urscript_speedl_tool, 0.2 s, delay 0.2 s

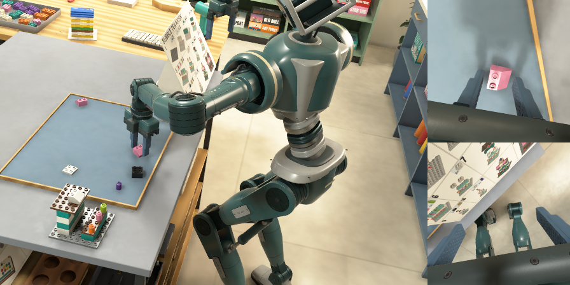R 119 730 1771, 0 100 0, 67 0 74, 110. L -107 948 1306, 0 100 -1, 73 -1 -68, 44. Base. Camera 979, 7 57 82, 99 -13 0

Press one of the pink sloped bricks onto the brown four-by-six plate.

speedl(in_tool([0.000, 0.000, 0.000, 0.00, 0.00, 0.00]), a=5) # right
rq_move(0) # right
speedl(in_tool([0.000, -0.001, 0.003, 0.00, 0.00, 0.00]), a=5) # left
rq_move(153) # left
set_base([0.000, 0.000, 0.00])
